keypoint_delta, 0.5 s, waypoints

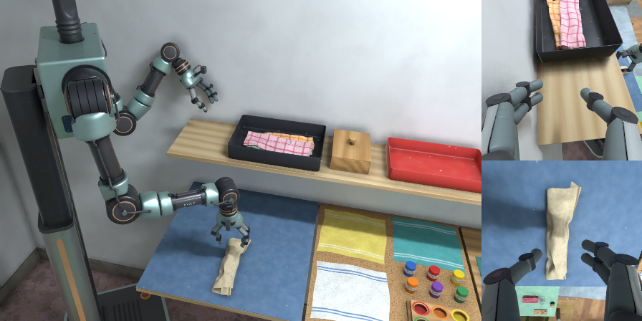R -8 1075 1074, 8 99 7, 99 -7 -10, 61, tips 0 -39 145, 12 38 147, -12 38 147. L -106 747 1474, 59 79 -19, -37 5 -93, 58, tips 0 38 146, 12 -37 147, -12 -37 147. Base. Camera 1975, 1 56 83, 100 -2 0

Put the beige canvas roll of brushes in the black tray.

R497540494479499496503503472t500492500i500508500m500508500 L500500500498500495501500503t500500500i500500500m500501499 B500500500
